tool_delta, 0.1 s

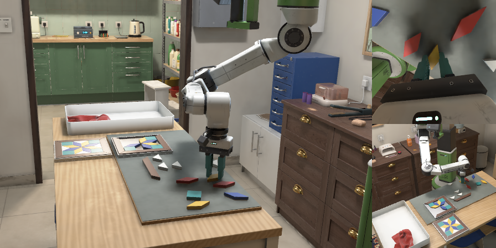R 104 532 1261, 0 100 0, -93 0 35, 27. Base. Camera 565, 1 28 96, 100 -2 0

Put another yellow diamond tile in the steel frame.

R500501488500500500496 B500500500
